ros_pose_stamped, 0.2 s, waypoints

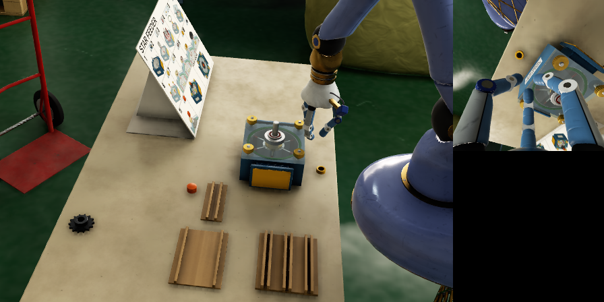R 355 -143 125, -1 0 -100, 97 24 -1, 21, tips 0 -19 147, 16 9 146, -16 9 146. Base. Camera 227 1072 980, 22 -76 -61, -95 -31 4
pose: {position: {x: 0.3545, y: -0.1433, z: 0.1246}, orientation: {x: -0.618, y: -0.786, z: 0.001, w: 0.003}}
gripper: {position: 0.0209}
thumb: {thumb_x: 0.0000, thumb_y: -0.0192, thumb_z: 0.1467}
index: {index_x: 0.0156, index_y: 0.0091, index_z: 0.1464}
middle: {middle_x: -0.0157, middle_y: 0.0091, middle_z: 0.1465}
base: {forward: 0.0000, left: 0.0000, turn_left: 0.000}

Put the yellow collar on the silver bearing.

pose: {position: {x: 0.3279, y: -0.1469, z: 0.0725}, orientation: {x: -0.615, y: -0.788, z: -0.002, w: 0.001}}
gripper: {position: 0.0375}
thumb: {thumb_x: 0.0000, thumb_y: -0.0272, thumb_z: 0.1466}
index: {index_x: 0.0230, index_y: 0.0134, index_z: 0.1465}
middle: {middle_x: -0.0229, middle_y: 0.0133, middle_z: 0.1465}
base: {forward: -0.0002, left: 0.0002, turn_left: 0.000}
